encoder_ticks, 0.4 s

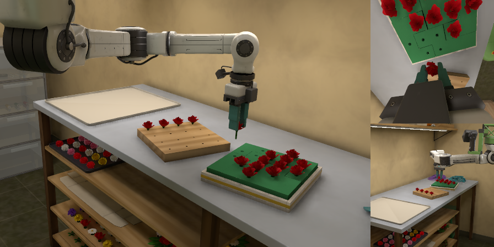R joints -31 83 86 85 -83 -94 33, 842 -119 125, 0 0 -100, -100 -8 0, 28. Torso joints 331. Base. Camera 9 -755 484, 66 67 -33, 73 -69 4
1694,2997,3021,3010,1107,980,2419,28,331,0,0,2048

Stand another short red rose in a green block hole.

1777,2980,3030,3009,1119,990,2270,27,333,0,0,2048
